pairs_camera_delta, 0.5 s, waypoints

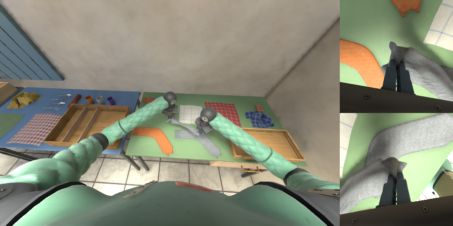R 220 136 816, 0 61 79, 55 66 -51, 4. L 1 32 896, 0 61 79, 100 1 -1, 4. Base. Head 0 52. Camera 1668, 0 -61 -79

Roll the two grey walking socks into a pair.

R: position x=+70 y=+19 z=-14 rotation rx=-0.1 ry=-0.4 rz=-0.4 grip=-2 | L: position x=+69 y=+20 z=-15 rotation rx=-0.1 ry=-0.3 rz=-0.4 grip=-2 | base forward=+0 left=+0 turn_left=+0.0
